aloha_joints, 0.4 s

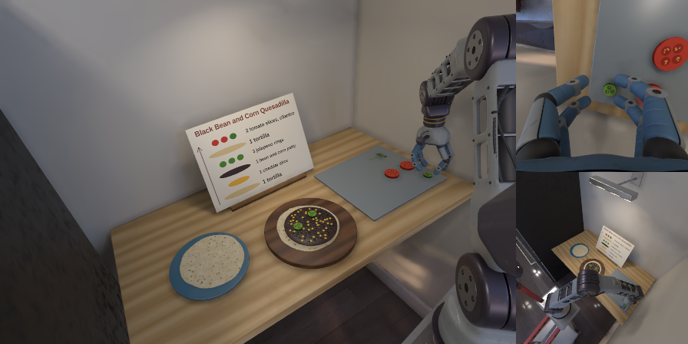R joints 48 31 97 -5 59 -49, 641 -415 63, -15 4 -99, 99 7 -14, 36, tips 18 -26 146, 18 26 147, -18 26 147, -18 -26 147. Torso joints 375. Camera 261 474 698, 71 -42 -57, -58 -80 -14
[0.839, 0.550, 1.700, -0.092, 1.024, -0.858, 0.28, 0.018, -0.026, 0.146, 0.018, 0.026, 0.147, -0.018, 0.026, 0.147, -0.018, -0.026, 0.147, 0.375]

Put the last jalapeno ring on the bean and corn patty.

[0.866, 0.572, 1.744, -0.100, 0.957, -0.874, 0.29, 0.018, -0.026, 0.146, 0.018, 0.026, 0.147, -0.018, 0.026, 0.147, -0.018, -0.027, 0.147, 0.375]
